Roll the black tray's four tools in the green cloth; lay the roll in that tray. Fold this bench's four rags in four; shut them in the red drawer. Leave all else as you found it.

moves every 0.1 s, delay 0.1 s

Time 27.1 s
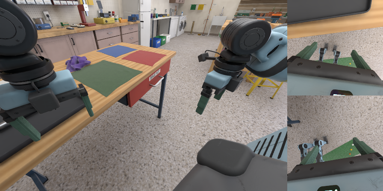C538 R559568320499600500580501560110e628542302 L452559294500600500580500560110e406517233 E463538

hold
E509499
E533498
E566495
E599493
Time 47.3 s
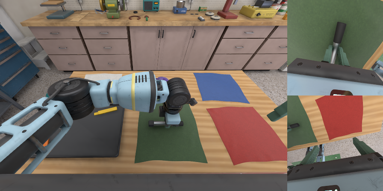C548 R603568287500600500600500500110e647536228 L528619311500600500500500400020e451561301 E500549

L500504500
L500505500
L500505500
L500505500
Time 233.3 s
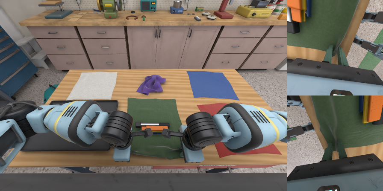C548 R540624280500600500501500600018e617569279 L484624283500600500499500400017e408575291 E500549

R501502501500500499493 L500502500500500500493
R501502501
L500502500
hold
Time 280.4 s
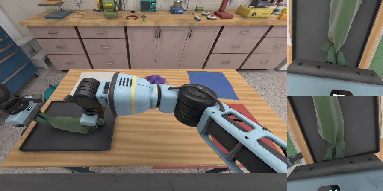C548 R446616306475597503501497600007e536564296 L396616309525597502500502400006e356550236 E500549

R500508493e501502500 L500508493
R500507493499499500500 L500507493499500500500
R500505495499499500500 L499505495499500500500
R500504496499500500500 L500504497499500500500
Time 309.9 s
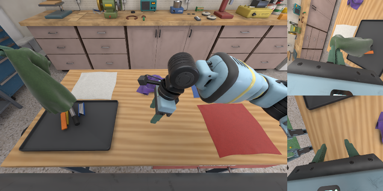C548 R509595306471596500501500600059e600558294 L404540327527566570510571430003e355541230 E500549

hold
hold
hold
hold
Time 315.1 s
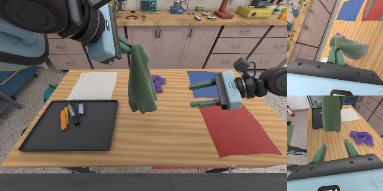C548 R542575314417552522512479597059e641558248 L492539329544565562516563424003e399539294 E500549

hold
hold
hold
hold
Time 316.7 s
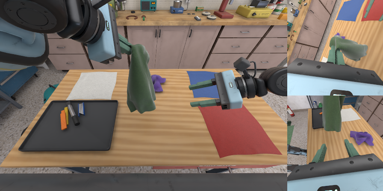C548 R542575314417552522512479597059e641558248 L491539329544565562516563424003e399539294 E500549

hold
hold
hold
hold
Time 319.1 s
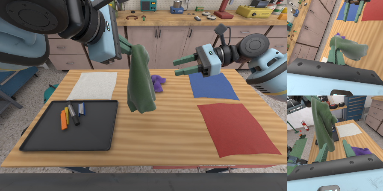C548 R526558336406534506505494600047e623566275 L491539329544565562516563424003e399540294 E500549

R477492512497498504500
R476492512498499503500
R477494510498499503500
R479494509498499503500
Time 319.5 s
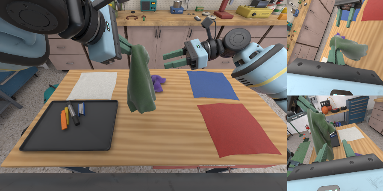C548 R515555341404529502502498600047e614566283 L492539329544565562516563424003e399540294 E500549

R483495507498499502500
R487497504499499502500
R493499502
hold
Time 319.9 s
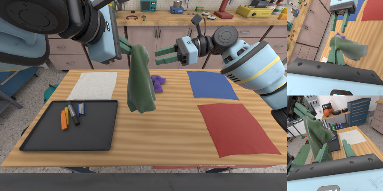C548 R510554343404527500501500600047e609566286 L492539329544565562516563424003e399540294 E500549

hold
hold
R500499500503499500497
R500499500507498501496
R500499500511497502500
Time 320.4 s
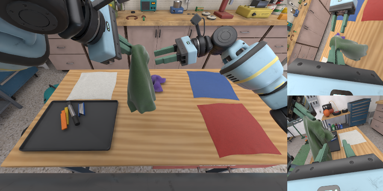C548 R510553343404526501500497600043e609567286 L491539329544565562516563424003e399540294 E500549

R499500500513497502500e500504499
R499499500514497502500
R499499499515496502496
R499498499517496503500
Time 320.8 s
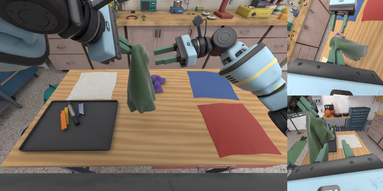C548 R510553343403523501496477597039e608569286 L491539329544565562516563424003e399540294 E500549

R499499500518496503500
R499499500518496503500
R499499500517496503496
R498499500517497503500
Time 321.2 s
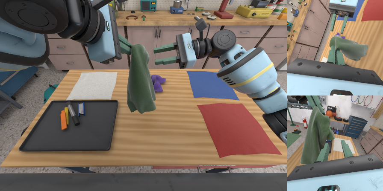C548 R510552343402518501492452587035e606573285 L491539329544565562516563424003e399540294 E500549

R498499500517497503500e497506499
R498499500515498502500
R499499500514498502500
R498499499512498502500
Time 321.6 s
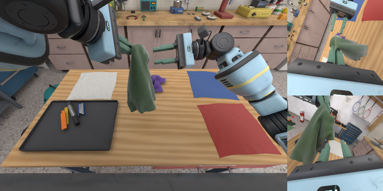C548 R509552343401515501491433573035e605576285 L492539329544565562516563424003e399540294 E500549

R498500500510499502497
R498500500507499501497
R498500500505499500497
R496500500503500500500
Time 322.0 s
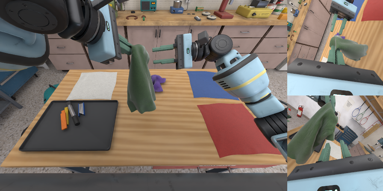C548 R508552343401512501491423563032e603578285 L492539329544565562516563424003e399540294 E500549

R494500500502500500500
R492501499
R491500499501500500500
R489501499501500500500
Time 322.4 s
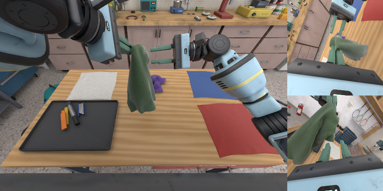C548 R506552342401512501491421561032e602578286 L491539329544565562516563424003e399540294 E500549

R488501499501500500500
R487501500501500500500
R486500500501500500500
R487501499501500500500e494498504
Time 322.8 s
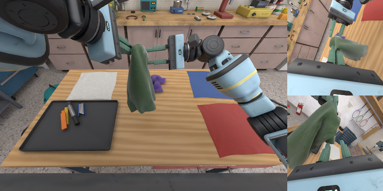C548 R500552342401512501491420559032e598579288 L491539329544565562516563424003e399540294 E500549

R488501499e495498503
R489501499501500500500e495499503
R490501500
R492501500
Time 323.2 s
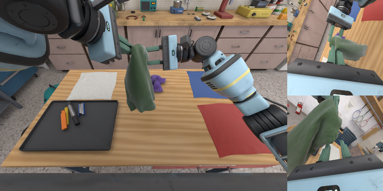C548 R495552342401512501491419558032e596578289 L491539329544565562516563424003e399540294 E500549

R494500500
R497500500
R499500500
hold
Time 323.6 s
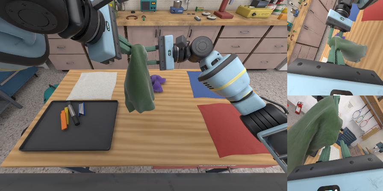C548 R493552342401512501491419558032e595578289 L491539329544565562516563424003e399540294 E500549

hold
hold
hold
hold
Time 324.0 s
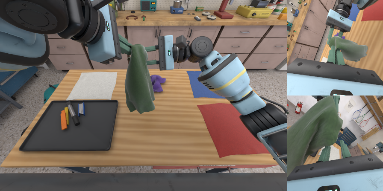C548 R493552342401512501491419558032e595578289 L491539329544565562516563424003e399540294 E500549

hold
R500500500500500500468
hold
hold
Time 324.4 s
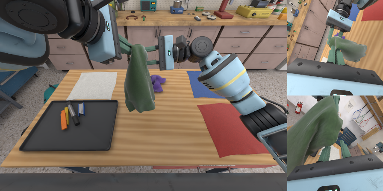C548 R493552342401512501491419558024e595578289 L491539329544565562516563424003e399540294 E500549

hold
hold
hold
hold
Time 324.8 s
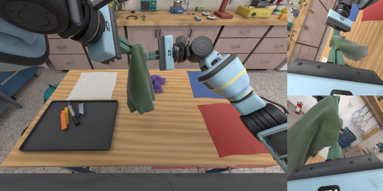C548 R493552342401512501491419558000e595578289 L491539329544565562516563424003e399540294 E500549

hold
hold
hold
hold
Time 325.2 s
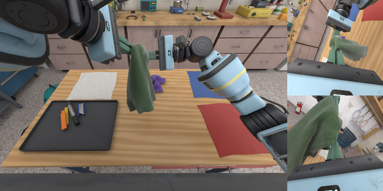C548 R493552342401512501491419558000e595578289 L491539329544565562516563424003e399540294 E500549

hold
hold
hold
hold
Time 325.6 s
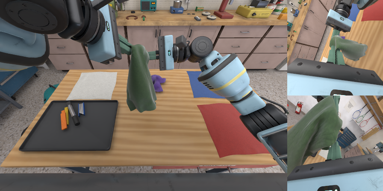C548 R493552342401512501491419558000e595578289 L491539329544565562516563424003e399540294 E500549

hold
hold
hold
hold
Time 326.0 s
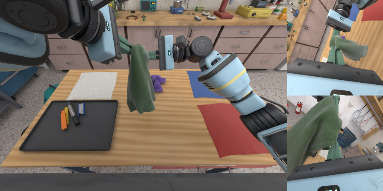C548 R493552342401512501491419558000e595578289 L491539329544565562516563424003e399540294 E500549

hold
hold
hold
hold
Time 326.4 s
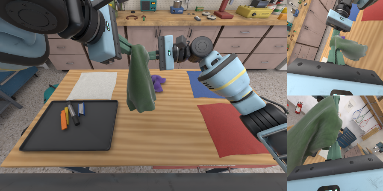C548 R493552342401512501491419558000e595578289 L491539329544565562516563424003e399540294 E500549

hold
hold
hold
hold
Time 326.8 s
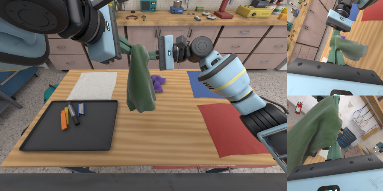C548 R493552342401512501491419558000e595578289 L491539329544565562516563424003e399540294 E500549

hold
hold
hold
hold
hold
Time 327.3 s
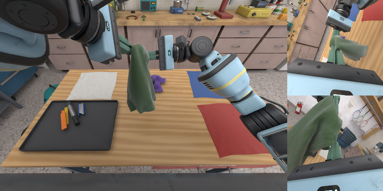C548 R493552342401512501491419558000e595578289 L491539329544565562516563424003e399540294 E500549

R506500501 L501500500499500500500
R514499502499500500510
R521499503498500500507 L501500499
R526498503497500500508
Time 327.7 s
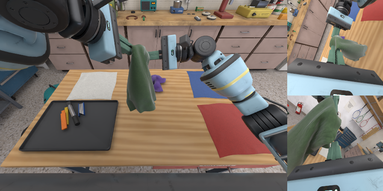C548 R498552343401512501491420559009e598578288 L492539329544565561516562423003e399539294 E500549

R528498502497500500500 L501501498499500500500
R530498502497500500504e517497492 L501502498
R531499502496500501500e517496492 L501502498499500500500
R531499502495500500504 L501502498499501500500
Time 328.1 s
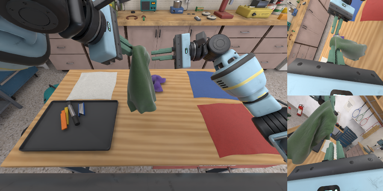C548 R511552344401512501491423564010e605577285 L492540328544566561516561422003e400540294 E500549

R529501499495501499500 L502503498498501500500
R528502497494501498506 L503505497
R529506494493501496500 L506508495497500500500
R530509491491501493508 L509511493496501500500
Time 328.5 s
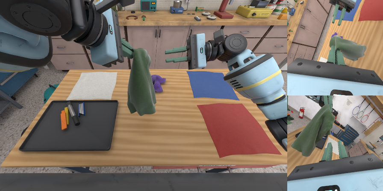C548 R523553343401515501490430570020e612576280 L494542327545568558515559420003e401540295 E500549

R531514487489502491500 L511515492496501500500
R531516484489503489507e528487481 L512518491496501500500
R530518482488503487500e528485480 L512520491495501500500
R529519481488504486504e524485481 L513521492495501500500
